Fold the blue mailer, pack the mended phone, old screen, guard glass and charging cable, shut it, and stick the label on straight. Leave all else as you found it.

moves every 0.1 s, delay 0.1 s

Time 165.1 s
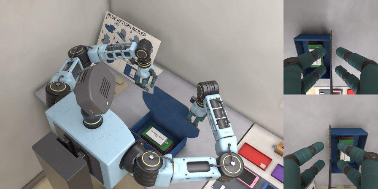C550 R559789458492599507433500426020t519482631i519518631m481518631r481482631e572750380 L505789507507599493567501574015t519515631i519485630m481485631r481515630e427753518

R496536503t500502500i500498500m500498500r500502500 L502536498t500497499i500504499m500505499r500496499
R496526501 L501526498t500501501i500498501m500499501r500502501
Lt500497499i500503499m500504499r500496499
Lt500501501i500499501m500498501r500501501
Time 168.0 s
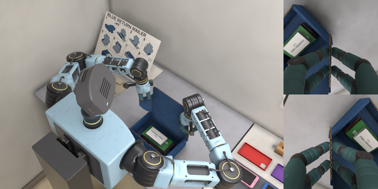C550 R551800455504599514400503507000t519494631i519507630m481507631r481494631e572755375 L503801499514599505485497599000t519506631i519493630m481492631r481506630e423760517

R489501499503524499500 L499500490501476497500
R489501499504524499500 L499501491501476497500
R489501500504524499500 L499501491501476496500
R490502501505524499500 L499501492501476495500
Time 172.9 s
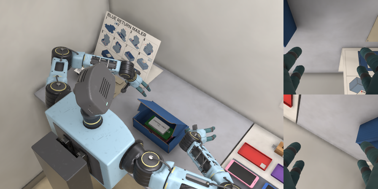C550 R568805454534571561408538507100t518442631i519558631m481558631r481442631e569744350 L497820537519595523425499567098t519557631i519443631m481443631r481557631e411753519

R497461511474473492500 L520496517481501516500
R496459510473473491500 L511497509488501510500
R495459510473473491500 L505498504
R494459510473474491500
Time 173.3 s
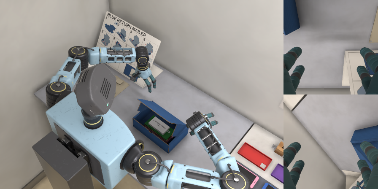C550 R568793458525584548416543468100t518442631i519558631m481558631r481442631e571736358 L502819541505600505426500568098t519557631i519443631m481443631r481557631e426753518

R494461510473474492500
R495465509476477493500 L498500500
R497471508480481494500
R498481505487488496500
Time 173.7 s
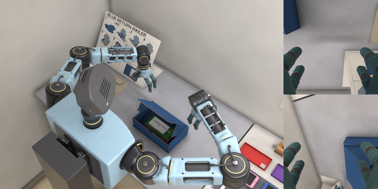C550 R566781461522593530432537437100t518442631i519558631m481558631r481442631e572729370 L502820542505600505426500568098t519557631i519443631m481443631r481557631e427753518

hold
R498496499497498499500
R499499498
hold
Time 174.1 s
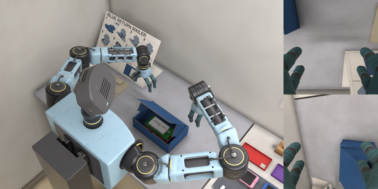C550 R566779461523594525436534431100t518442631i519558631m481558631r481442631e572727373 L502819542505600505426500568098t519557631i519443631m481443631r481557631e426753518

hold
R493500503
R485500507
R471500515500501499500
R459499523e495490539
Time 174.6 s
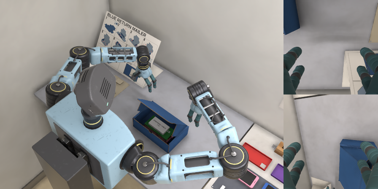C550 R564779463523594525436534431100t518442631i519558631m481558631r481442631e572726376 L502820542505600505426500568098t519557631i519443631m481443631r481557631e426753518

R450499533e491488552
R446499540e486488559
R446501542e482493561
R446503540e478494558
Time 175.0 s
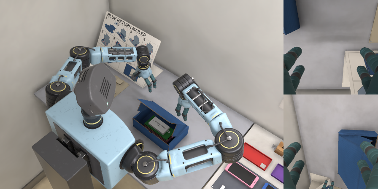C550 R549779473524594524436534432100t518442631i519558631m481558631r481442631e568722394 L502820542505600505426500568098t519557631i519443631m481443631r481557631e427752518

R447507531
R448512520 L501499497
R452520504 L507499491
R458527490 L516500484
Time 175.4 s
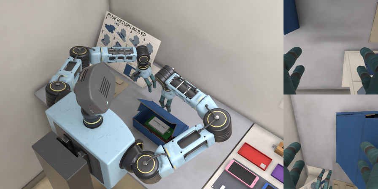C550 R532782483524594524435534432100t518442631i519558631m481558631r481442631e561722408 L502820542505600505426500568098t519557631i519443631m481443631r481557631e427753518

R465534480 L529501473500501500500e527500494
R470539474 L540502463
R474544473 L545503456
R477548474 L545504452501501500500
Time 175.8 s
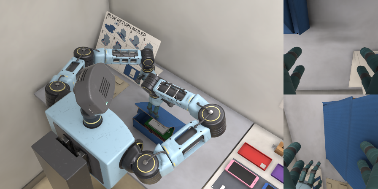C550 R520793478524594525436535432099t518442631i519557631m481557632r481442631e560726412 L512820534505600505427500568098t519557631i519443631m481443631r481557631e436753516

R480549478m500501499 L541506451
R483548482 L536507452
R487544486i500502500m500502499e494520511 L530508457
R490540489 L523510464
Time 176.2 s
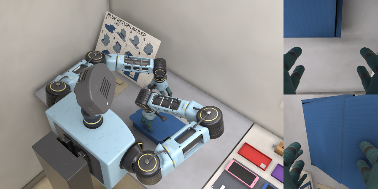C550 R514808472524594525436535432099t518442631i519557631m481557631r481442631e559734415 L525822518504600506427499569098t519557631i519443631m481443631r481557631e448755510

R493532493 L515512475
R496525495i500503499 L508513484
R497516497m500500501 L503511492
R498509498 L500508496
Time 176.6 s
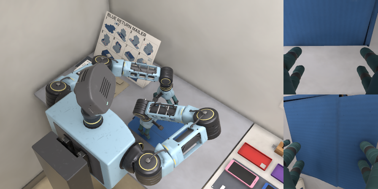C550 R512819469524594525436534432099t518442631i519557631m481559631r481442631e558738417 L530826511504600506427499569098t519557631i519443631m481443631r481557631e452757507

Rm500499500
Ri500500499
Ri500499500
hold
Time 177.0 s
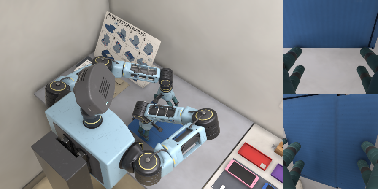C550 R512820469524594525436534432101t518442631i519559630m481558631r481442631e558738417 L530827510506600505427501568098t519557631i519443631m481443631r481557631e452758507

hold
Li500499500
R501501499
R500507496500499500500
R500515492
R499521491503498497500
R499524491506498494500m500501501
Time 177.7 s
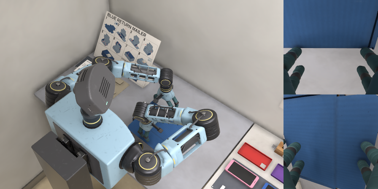C550 R512823468523594525436534431100t518442631i519558631m481558631r481442631e558740417 L530827510506600504427501568098t519557631i519443631m481443631r481557631e452758507

R500524494511499490500 Lt500499501
R501523496514499487500
R501522499517500485500m500502500
R500519500517500485500 Li500498501
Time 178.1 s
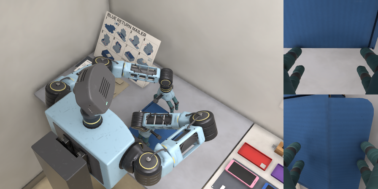C550 R512830467532588535441548435100t518442631i519558631m481557632r481442631e555746421 L530827510505600505427501568098t519557631i519443631m481443631r481557631e452758507

R500512501512500489500m500503499 Lt500499500
R502503502506500494500
R506493506499500500500i500499501
R509484509494500505500 Li500499500
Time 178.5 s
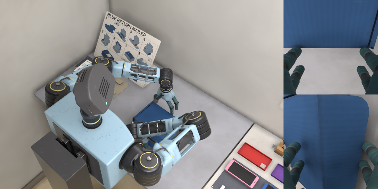C550 R512833467541580545447561441103t518442631i519561630m481562630r481442631e552749423 L530827510506600505427501568098t519557631i519443632m481443631r481557631e452758507

R513480512491500508500i500494502m500496501 L499504498501501501500
R515479515490500510500m500494502
R516480517490500510500i500490503m500492502 Li500499499
R517481518490500510500i500490503m500492502 Lt500500499
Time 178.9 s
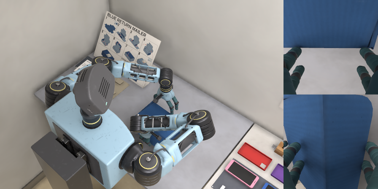C550 R515828470534587536442549435105t518442631i519563630m481563630r481442631e557742419 L530827510506600504427501568098t519557631i519443632m481443631r481557631e452758507

R517483518490500509500i500490503m500491502
R517486518490500510500i500490502
R516492517488500512500m500493502
R514499515486500514500
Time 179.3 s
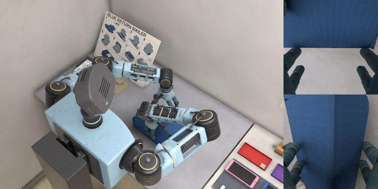C550 R520823476524594525437535430100t518442631i519558631m481558631r481442631e559739416 L530827511506600504427501568098t519557630i519443631m481443631r481557631e452758507

R511505512484500516500m500496501 Lt499501501
R507508508484500516500
R501504501486500514500i500496501m500498500e498508502
R494500493489500511500i500497501e499505501
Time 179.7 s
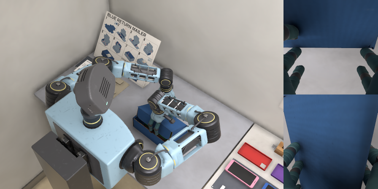C550 R523824479508599508433512427100t518440630i519556632m481556632r481439630e559741416 L531827510505600505427501568098t518558631i519443631m481443631r481557631e452758507

R488496486492500508500t500503501m500499500e501498499 Li500499501
R482491480t501505502i500498500r500505502e503496496 Lt500499500e502498500
R478488475t501508502r500509503 Lt501499500
R476487474t501509502i500498500m500499500r500510503 Li500501500
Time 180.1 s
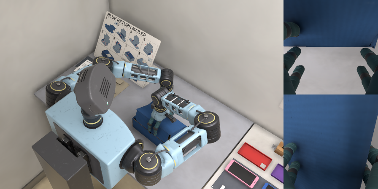C550 R520823475501600501433501426102t519438630i519557632m481556631r481437630e560740415 L531828510504600505427500569100t518557631i519442631m481443631r481557631e453758507

R482491480t500507502m500500499
R489497488t500506502m500501500r500508502
R494507494i500499500
R496517496
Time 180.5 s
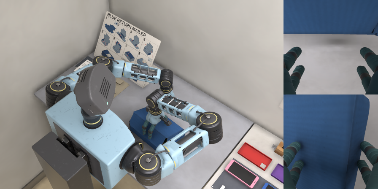C550 R515820469501600501433501426098t519443632i519557631m481557631r481442631e561739414 L530828510505600505427500569098t519557631i519443631m481443631r481557631e453757507

R497523497m500501500 L500497499
R498523498t499502500 L500494499
R499517498t499500500i500501500r500502500 L500487500
R499510499i500502500r500501500 L501482501
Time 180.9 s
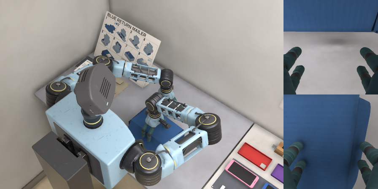C550 R514826469500600500433500426094t519446632i519556631m481558631r481445632e560743415 L530827510505600505427500569098t519557631i519443631m481443631r481557631e453756507

Rt499498500r500501500 L501484502
Rt499498500r500500501
Rr500500501
Rt499498499r500500501
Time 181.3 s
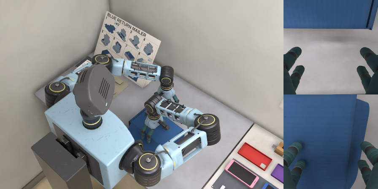C550 R514827468502600501432502426098t519444632i519558631m481558631r481444632e560743415 L531822510505600505427500569098t519557631i519443631m481443631r481557631e453755508

Rr500499500
Rt500498499
hold
hold
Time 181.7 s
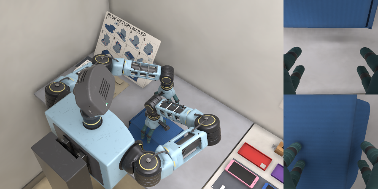C550 R514827468501600502432502426100t518442631i519558631m481558631r481444631e560743415 L531822511505600505427500569098t519557631i519443631m481443631r481557631e453755507

Rr500498500 L500500501
Rt500499500
hold
Rr500497499
Rt501499500
hold
Rr500497500
R503504503
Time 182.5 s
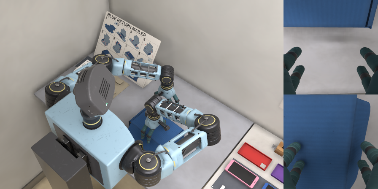C550 R513827468501600502433502426100t519442631i519558631m481558631r481443631e560743415 L531822511505600505427500569098t519557631i519443631m481443631r481557631e453755507

R507504506
R511504510
R513504513r500497500
R514504514
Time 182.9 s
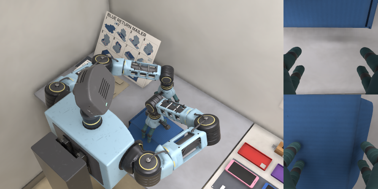C550 R515827470501600502433502426100t519442631i519558631m481558631r481442631e560743415 L531822511505600505427500569098t519557631i519443631m481443631r481557631e453755507

R514504514r500497500e496502505
R512504511
R509504507t499499501
R505504503r500499500
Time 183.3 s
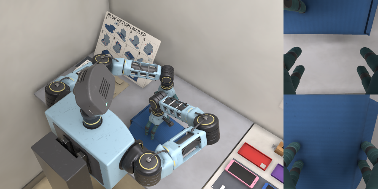C550 R519827474501600501433501426101t519441631i519559631m481559631r481441631e559743416 L531822511505600505427500569098t519557631i519443631m481443631r481557631e453755507

Rt499500501i500498500
Rm500498500r500501500
Rt500505501i500491502m500491502r500509502
Rt500506501i500490502m500490502r500510502 L499501499
L496504495500499500500
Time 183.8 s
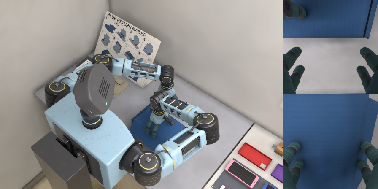C550 R520827475501600501433502426100t518441631i519557631m481557631r481442631e559743416 L531822511505600505427500569098t519557631i519443631m481443631r481557631e453755507

L492507491
R500502499 L492511490
R499499498 L494513493500499500500
R496492497 L497513496
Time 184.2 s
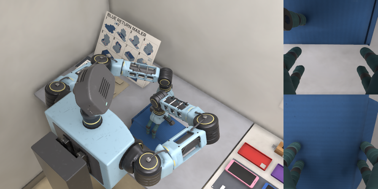C550 R520827475501600501433501426098t518442631i519557631m481556632r481442631e559743416 L529825508505600506427500568098t519557631i519443631m481443631r481557631e451756508

R493483494 L499511498
R491474492i500495501r500505501
R489468490500501500500t500496499i500507499m500507499r500494499
R489466489r500493498 L498504498
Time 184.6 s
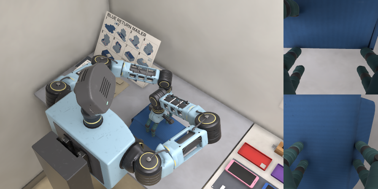C550 R517820473500600500432500426089t518446632i519551633m481550633r481449633e560740415 L529827508505600505426500568099t519558631i519443631m481443631r481557631e451757508

R491470491m500508498r500493498
R494480494 Lt500499500
hold
Li500501500
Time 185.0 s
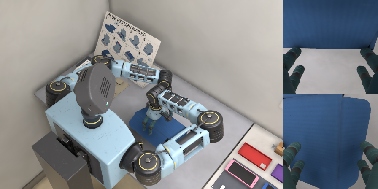C550 R515813471500600501432501427099t518442631i519558632m481558631r481442631e561736413 L529827508505600505426500567099t519557631i519442631m481443631r481557631e451757508

L499504498
Lt500499501
hold
L499499499500500500500
Lt500498501
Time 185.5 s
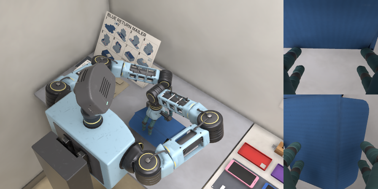C550 R515813471500600500432500427099t518442631i519558632m481558631r481442631e561736413 L529827508504600505426500567099t518558631i519443631m481443631r481557631e451757508

Li500501501
L499500499
hold
hold
R498498498 L499502499
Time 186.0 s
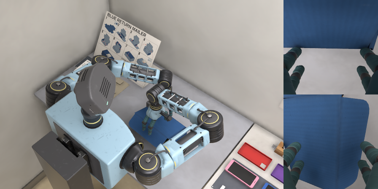C550 R515813471500600500432500427099t518442631i519558632m481558631r481442631e561736413 L529827508504600505426500567098t518557631i519443631m481443631r481557631e451757508

R497496497 L498504498500501499500
R497495497 L498504497
Lt501498500
hold
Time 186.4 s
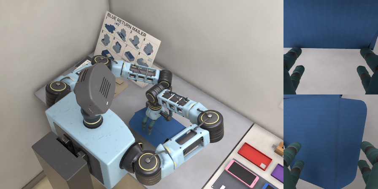C550 R514812470500600500432501427099t518442631i519558632m481558631r481442631e561735413 L529827508505600505426500568098t518558631i519443631m481443631r481557631e451757508

L498504498
hold
hold
R495500495505500495500t500492499i500508499m500508500r500492500 Li500501500
R492502490510500491500
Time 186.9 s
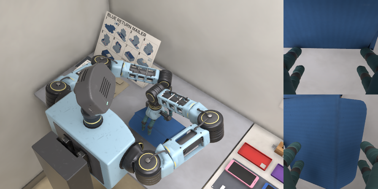C550 R514812470501600501432502427102t518440631i519559631m481560631r481440631e561735413 L529827508505600505427500568098t519557631i519443631m481443631r481557631e451757508

R489505486514500487500t500494500
R488508486515500487500i500503500 Lt500497500
R489513488513500488500
R491517491511500491500
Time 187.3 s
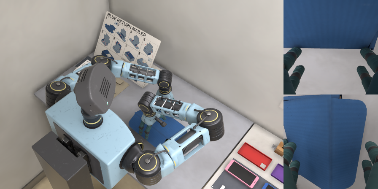C550 R511814466515597517434523429112t518434631i519566631m481566631r481434631e560733414 L529827508505600505427500568098t518557630i519443631m481443631r481557631e451757508

R495519494 Lt501497501
R499518498502500498500
R501513499
hold
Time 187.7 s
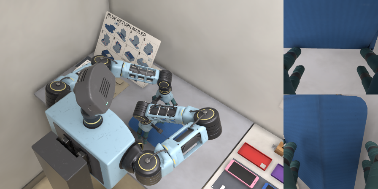C550 R511820465520596521435529430112t518434631i519566631m481566631r481434631e559736416 L529827508505600505427500568098t519557631i519442631m481443631r481557631e451757508

hold
Lt500497502
hold
Li500502501
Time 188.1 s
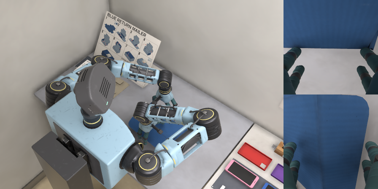C550 R511820465520596521435529430112t518434631i519566631m481566631r481434631e559736416 L529827508505600505427500568098t519557631i519443631m481443631r481557631e451757508

R501501502
R503503505
R507504508499500501500
R510504511499500502500
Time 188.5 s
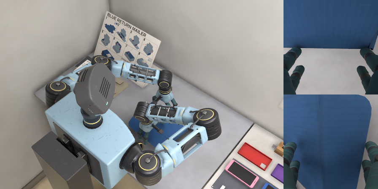C550 R512821466519596521435528430112t518434631i519566631m481566631r481434631e559737416 L529827508504600505426500568098t518557632i519443631m481443631r481557631e451757508

R512504512498500502500
R513503514498500502500 Lt501497500
R513503514498500502500
R513503514498500502500i500498501m500498501e500499500
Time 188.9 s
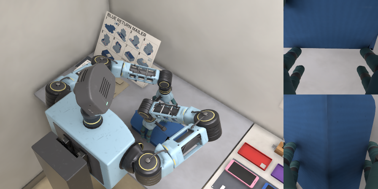C550 R515822471517597518434525429112t518434631i519568630m481567630r481434631e559738416 L529827508505600505427500568098t519557631i519443631m481443631r481557631e451757508

R512503513498500502500
R512502513499500502500i500497501
R511501512498500502500m500497501
R511501511498500502500i500496502
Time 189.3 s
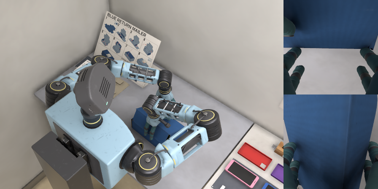C550 R519823475515598516434522428112t518434631i519568630m481568630r481434631e559738416 L529827508505600505427500568098t519557631i519443631m481443631r481557631e451757508

R508500509498500502500m500496502
R505500506i500496502
Li500503500
Ri500496501
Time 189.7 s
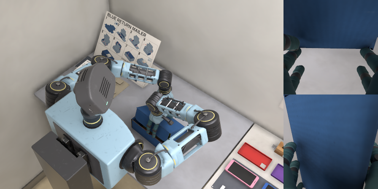C550 R521824477513598514433519428112t518434631i519567631m481567631r481434631e559738416 L529827508505600505427500568098t519557631i519443631m481443631r481557631e451757508

Ri500496501m500496501
Ri500496501 Lt500497501
Rt500505500i500498501m500498501r500506501
R499500499i500499500m500500499r500506500 Li500503501
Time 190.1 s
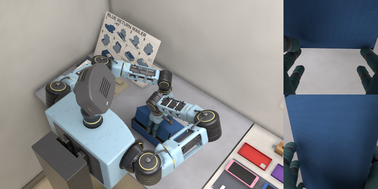C550 R521824477513598514433519428112t518435631i519566631m481566631r481435631e559738416 L529827508505600505427500568098t519557631i519443631m481443631r481557631e451757508

Ri500501500m500501500
R498500498t500504500r500504500
R498501498t500502500i500494502m500495502r500503501
R498501498t500506502i500485505m500485505r500510503
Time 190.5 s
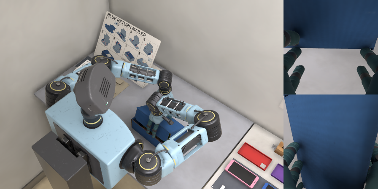C550 R521824477513598514433519428110t518441631i519568631m481568631r481441631e559738416 L529827508505600505426500568098t518557631i519443631m481443631r481557631e451757508

R498501498t500512503i500475506m500476506r500519504
R498501499499500501500t500514503i500473505m500473505r500524503 Li500503502
R498502498498500502500t500509501i500487502m500487502r500517502
R497503497496500503500t500501500i500503499m500503499r500506501 Lt500496502
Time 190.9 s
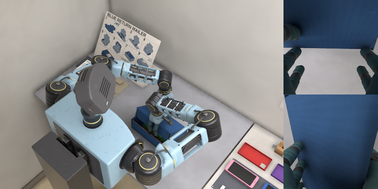C550 R521824477513598514433519428084t519446633i519547636m481547636r481446633e559738416 L529827508505600505427500568098t519557631i519443631m481443631r481557631e451757508

R497504497496500504500t500498500i500511498m500512498r500501501 Li500503501
R497504497495500504500m500510498r500502501
R498504498495500504500r500505501
R498504498495500505500 Lt500497501i500504501m500504501r500496501
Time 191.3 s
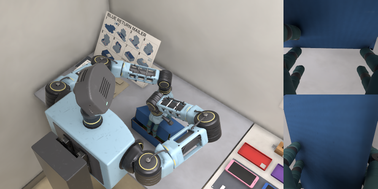C550 R520824476510599511433515428101t519442632i519559634m481559634r481442633e559739416 L529827508505600505426500568098t518557632i519443632m481443631r481557631e451757508

R497505497495500505500 Lt500494501i500509502m500511502r500489502
R496505496495500505500 Lt500490501i500516502m500517502r500483502
R496505495495500504500
Li500514502m500507501r500493501
